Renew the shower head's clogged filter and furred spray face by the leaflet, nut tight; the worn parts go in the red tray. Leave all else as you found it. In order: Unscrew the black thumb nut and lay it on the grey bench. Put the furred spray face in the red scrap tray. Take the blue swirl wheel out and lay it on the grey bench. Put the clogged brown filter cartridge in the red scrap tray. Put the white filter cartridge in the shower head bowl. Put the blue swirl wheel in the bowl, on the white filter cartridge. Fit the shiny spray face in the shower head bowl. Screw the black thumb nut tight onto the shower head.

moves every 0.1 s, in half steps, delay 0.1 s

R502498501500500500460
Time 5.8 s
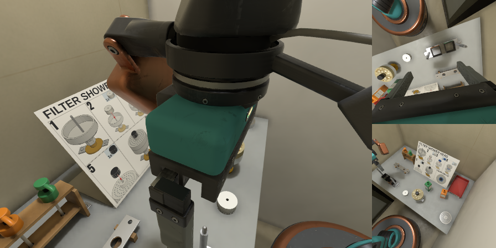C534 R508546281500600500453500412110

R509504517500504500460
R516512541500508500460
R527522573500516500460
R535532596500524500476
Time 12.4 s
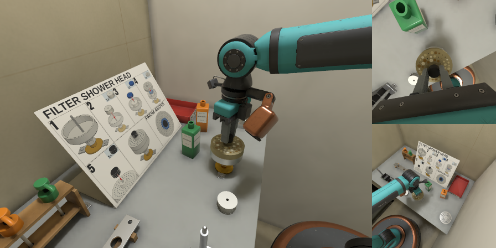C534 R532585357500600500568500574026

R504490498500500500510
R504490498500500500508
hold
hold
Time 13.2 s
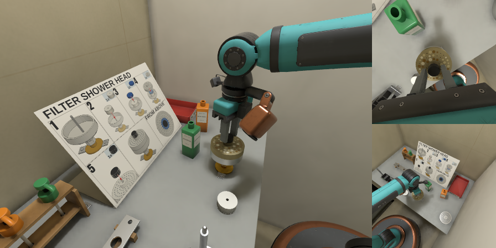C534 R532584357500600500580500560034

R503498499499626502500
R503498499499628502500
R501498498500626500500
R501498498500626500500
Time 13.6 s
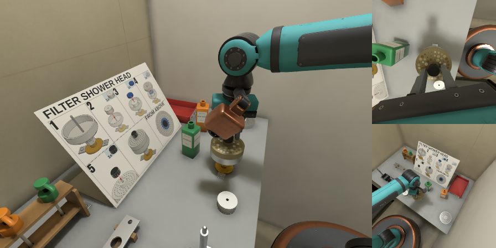C534 R532584357500600500598500483034

R500498500500626500500
R503498499500628500500
R503500499500628500500
R501500498500628500500
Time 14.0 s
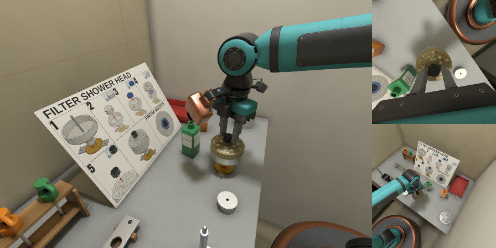C534 R532584357500600499553499415034

R501498498502626501500
R501498498502626501500
R503498499500626500500
R503498499500628500500
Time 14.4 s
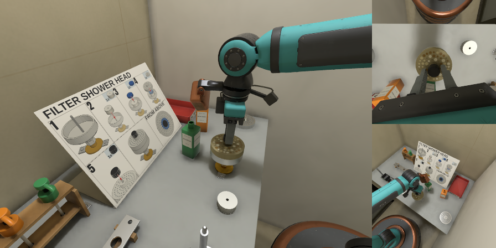C534 R532585357500600500473500404034

R500498500500628500500
R501498498501626498500
R501500498501626498500
R503500499500626500500
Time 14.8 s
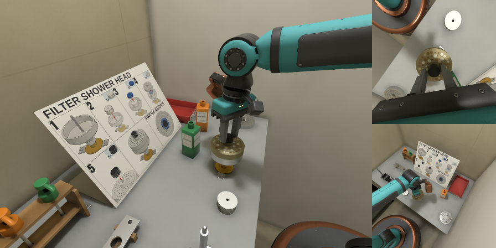C534 R532585357500600500411500455034

R503498499500628500500
R503498499500628500500
R501498498500628500500
R500498500500626500500
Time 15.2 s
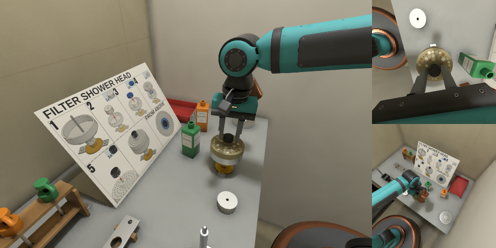C534 R532585357500600500407500537034

R501498498498626499500
R501498498498626499500
R501500498498626499500
R503498499500628500500
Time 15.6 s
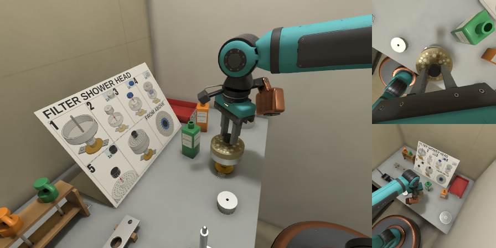C534 R532585357500600500465500593034

R502500501500620500500
R503498499500580500500
R501498498500536500500
hold
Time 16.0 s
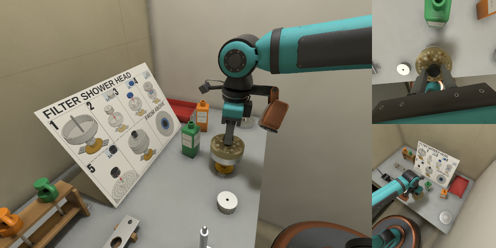C534 R532585357500600500529500596034

R501498498500500500465
hold
hold
hold
R501498498500492500500
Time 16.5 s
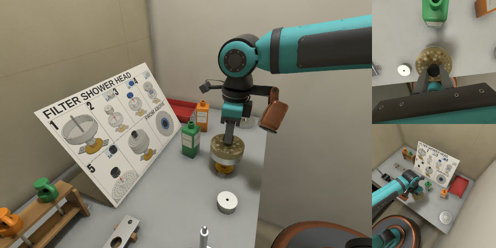C534 R532585357500600500530500595026

R501498498500454500500
R501498498500410500500
R501498498500382500500
R501498498500374500500
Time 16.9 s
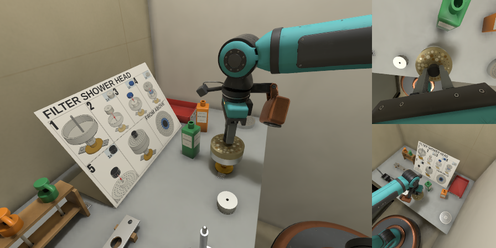C534 R532585357500600500494500600026

R501496498500372500500
R501496498500372500500
R501496498500372500500
R502496497500372500500
